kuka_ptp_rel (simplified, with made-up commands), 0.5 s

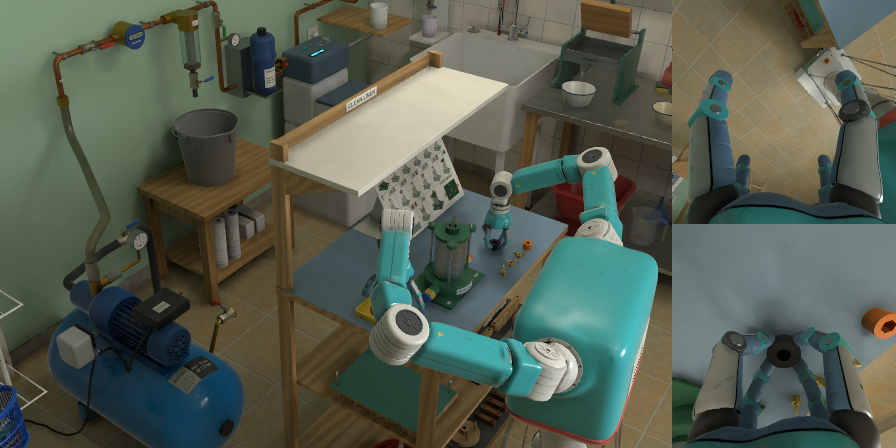R joints 62 96 -83 93 -80 63 32, 391 -569 33, 0 -1 -100, -92 40 0, 31, tips 0 -23 123, 22 0 123, 0 21 123, -21 0 123. L joints 105 59 -67 102 -66 102 -20, 417 179 312, 0 0 -100, 0 -100 0, 126, tips 0 73 123, 73 0 123, 0 -73 123, -73 0 123. Torso joints 396. Base. Camera -156 1532 1486, 39 -74 -55, -88 -47 0

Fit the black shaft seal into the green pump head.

R: PTP_REL {A1 7.74, A2 4.98, A3 6.73, A4 3.53, A5 2.94, A6 14.10, A7 1.83}
R: GRIP(15.5)
L: PTP_REL {A1 -0.01, A2 -0.03, A3 -0.02, A4 -0.05, A5 -0.02, A6 0.00, A7 -0.03}
